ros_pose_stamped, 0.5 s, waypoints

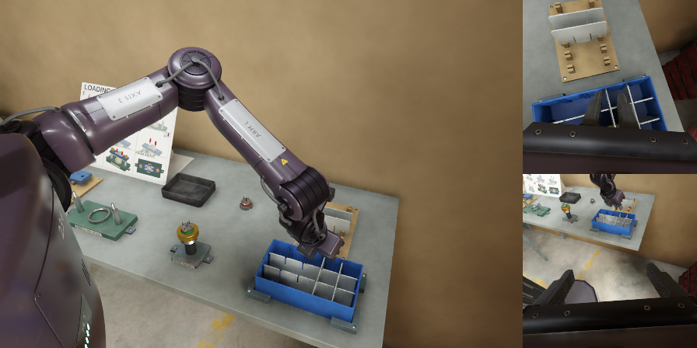R 363 -300 317, 26 78 -57, 95 -32 0, 110. L 585 166 116, 47 25 -84, 47 -88 0, 22. Base. Camera 243 -303 735, 30 76 -58, 93 -37 0
right_pose: {position: {x: 0.3629, y: -0.2997, z: 0.3170}, orientation: {x: -0.720, y: -0.517, z: -0.376, w: 0.269}}
right_gripper: {position: 0.1100}
left_pose: {position: {x: 0.5854, y: 0.1656, z: 0.1164}, orientation: {x: -0.931, y: -0.234, z: -0.272, w: 0.068}}
left_gripper: {position: 0.0221}
base: {forward: 0.0000, left: 0.0000, turn_left: 0.000}

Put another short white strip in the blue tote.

right_pose: {position: {x: 0.3632, y: -0.2999, z: 0.3169}, orientation: {x: -0.721, y: -0.517, z: -0.376, w: 0.270}}
left_pose: {position: {x: 0.6308, y: 0.2241, z: 0.1172}, orientation: {x: -0.959, y: 0.039, z: -0.281, w: -0.009}}
base: {forward: 0.0000, left: -0.0001, turn_left: 0.000}
